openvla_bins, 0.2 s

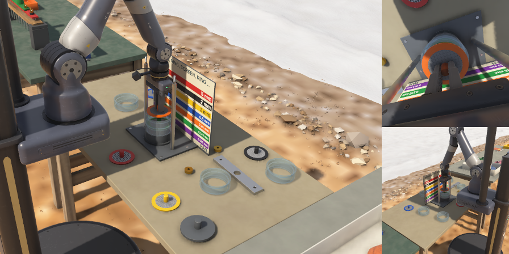R -116 -74 1673, -4 85 53, -59 -45 67, 15. Base. Camera 975, 5 -85 -53

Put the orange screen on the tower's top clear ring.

128 134 131 128 128 128 16 128 128 128
